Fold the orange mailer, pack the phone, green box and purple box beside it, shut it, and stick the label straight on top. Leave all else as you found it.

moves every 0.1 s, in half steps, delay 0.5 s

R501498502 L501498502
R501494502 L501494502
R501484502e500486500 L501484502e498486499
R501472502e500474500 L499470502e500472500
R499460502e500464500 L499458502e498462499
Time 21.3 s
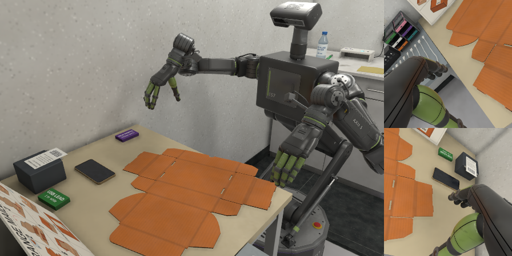C526 R476602508500600500420500440096t515488623i521606624m504606625r487607622l472604602e496589591 L568620419500600500579500561096t515512623i521394624m504394625r487393622l472396602e643621440

R499452502e501458498 L501450502e494458498
R501450502e501456498 L501452502e494458498
R501456504e501460498 L501456502e498460499
R501460504e500464500 L501460502e498462499
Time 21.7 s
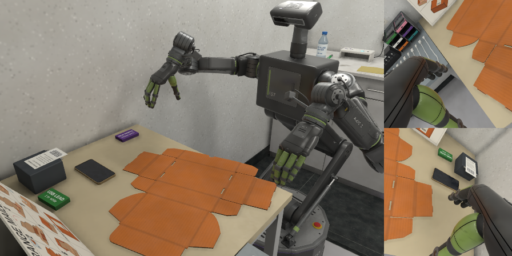C526 R476597508500600500420500440096t515488623i521606624m504606625r487607622l472604602e496586591 L568615419500600500579500561096t515512623i521394624m504394625r487393622l472396602e643618440

R499462502e500464500 L499460502e498464499
R499464502e500466500 L499464504e498466501
R501460502e500464500 L501462504e499462502
R501456502e500458500 L501456502e500458500
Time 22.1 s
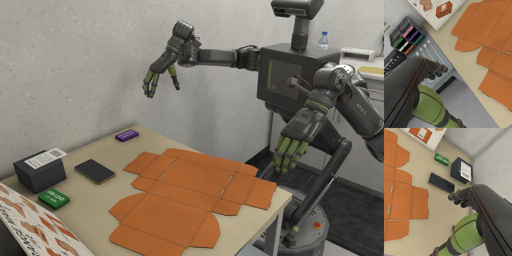C526 R476588508500600500420500440096t515488623i521606624m504606625r487607622l472604602e497577591 L568607419500600500579499561096t515512623i521394624m504394625r487393622l472396602e642609440

R501458502e500460500 L501454502e500458500
R501458504e500460500 L501456502e500458500
R501456504e500458500 L501456502e498458499
R501458502e501460498 L501458502e498462499
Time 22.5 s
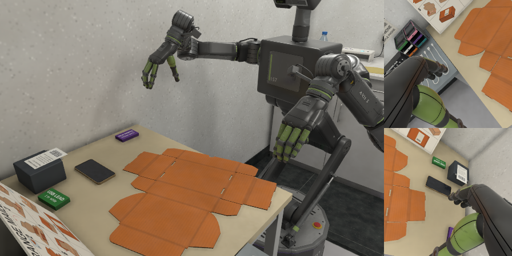C526 R475580508500600500420500440096t515488623i521606624m504606625r487607622l472604602e497569591 L568599419501600500579499561096t515512623i521394624m504394625r487393622l472396602e642601440

R501462502e501464498 L499460502e498464499
R501466502e500468500 L499466502e499466502
R499478504e499476502 L501478502e505474504
R499490504 L501490504
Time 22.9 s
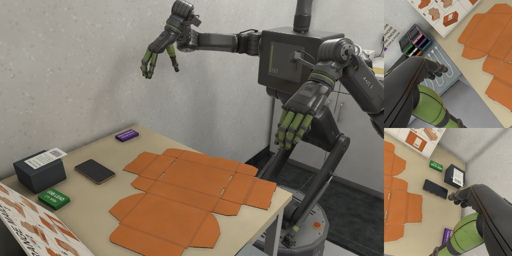C526 R476571508500600500420500440096t515488623i521606624m504606625r487607622l472604602e497559591 L568589419500600500579499561096t515512623i521394624m504394625r487393622l472396602e643591440

hold
hold
hold
hold
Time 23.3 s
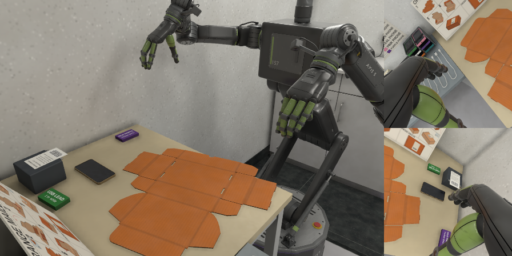C526 R475564508500600500420500440096t515488623i521606624m504606625r487607622l472604602e496552591 L568582419500600500579500561096t515512623i521394624m504394625r487393622l472396602e643584440

hold
Le516478494
R501498502 Le534460491
Le536456491
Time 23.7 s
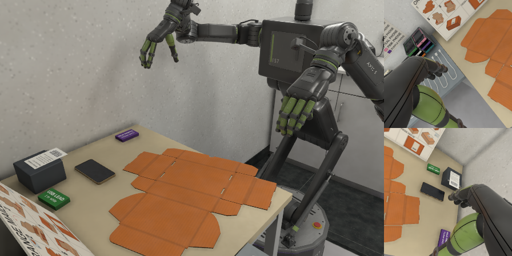C526 R475564508500600500420500440096t515488623i521606624m504606625r487607622l472604602e496552591 L568582419500600500579500561096t515512623i521394624m504394625r487393622l472396602e643584440

Le529458493
Le526458495
Le526458497
Le523460498
Le519462499
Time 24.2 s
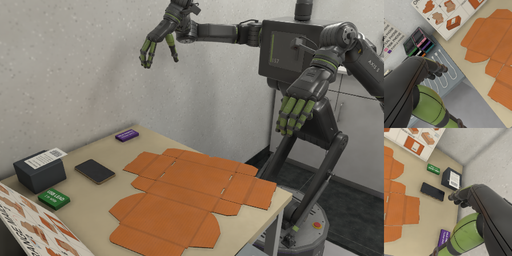C526 R475564508500600500420500440096t515488623i521606624m504606625r487607622l472604602e496552591 L568582419501600500579499561096t515512623i521394624m504394625r487393622l472396602e649577438

L501496502e515468500
hold
hold
hold
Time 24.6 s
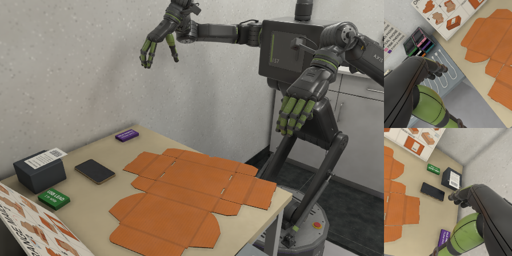C526 R475564508500600500420500440096t515488623i521606624m504606625r487607622l472604602e496552591 L568582419501600500579499561096t515512623i521394624m504394625r487393622l472396602e655567437

hold
hold
R501498502498500499500
R504500499495502496500
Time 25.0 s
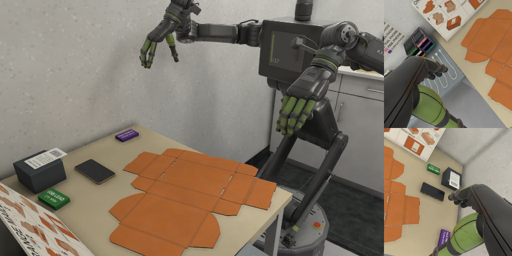C526 R476564508500600500420500440096t515488623i521606624m504606625r487607622l472604602e496552591 L568582419500600501579499561096t515512623i521394624m504394625r487393622l472396602e657563438

R506504493491504493500
R507506490490506491500
R510508486487508488500e499506502
R514512481482510483500e499510504
R516512480479512478500e499512504
R519512476476514475500e498514506
